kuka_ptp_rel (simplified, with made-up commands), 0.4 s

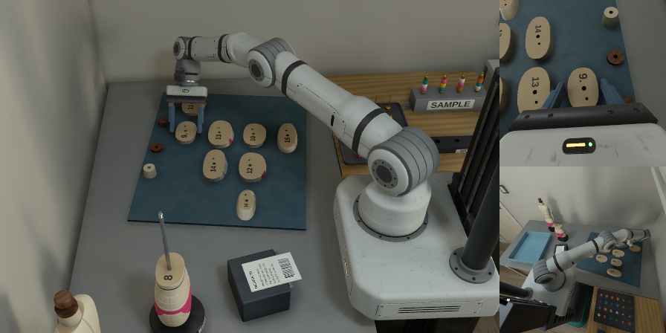R joints 51 80 37 27 93 39, 542 -443 33, 7 63 -77, 99 -11 0, 69. Torso joints 538. Base. Camera 404 871 1153, -2 -72 -70, -100 4 0

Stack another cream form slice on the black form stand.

PTP_REL {A1 -0.04, A2 0.55, A3 -0.45, A4 -0.13, A5 -0.24, A6 -0.02}
